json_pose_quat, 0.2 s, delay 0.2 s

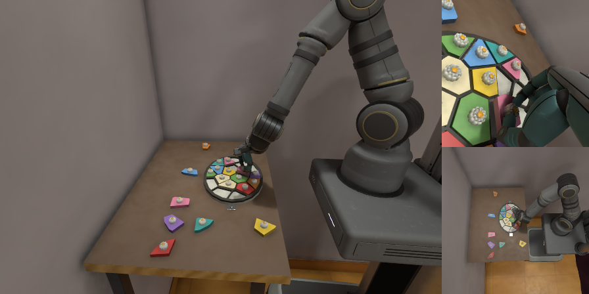R 374 -109 882, 0 0 -100, 39 -92 0, 6, tips 14 25 90, 15 50 92, 5 37 58. Base. Camera 383 513 1289, 9 -88 -47, -99 -10 -1
{"arm": {"position": [0.374, -0.109, 0.882], "rotation": [0.000, 0.980, 0.198, -0.002], "gripper": 0.006, "thumb": [0.014, 0.025, 0.090], "index": [0.015, 0.050, 0.092], "middle": [0.005, 0.037, 0.058]}, "base": [0.000, 0.000, 0.000]}

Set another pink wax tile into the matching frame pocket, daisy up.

{"arm": {"position": [0.375, -0.109, 0.876], "rotation": [0.001, 0.985, 0.172, -0.001], "gripper": 0.004, "thumb": [0.014, 0.026, 0.090], "index": [0.015, 0.048, 0.091]}}
